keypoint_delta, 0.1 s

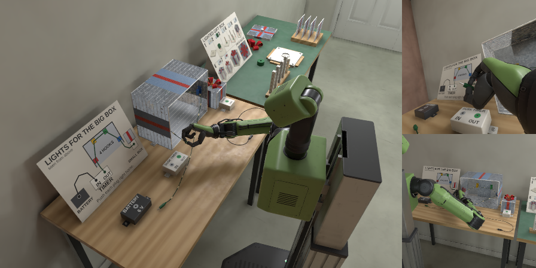R -77 1007 1017, -69 36 -63, -68 -61 41, 0, tips 17 35 106, 19 55 109, 7 45 63, -10 43 55. Base. Camera 1133, 0 68 73, 100 1 0

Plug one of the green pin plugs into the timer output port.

R501491484493523526494519521t503519489i505480483m500500500r500500501 B500500500
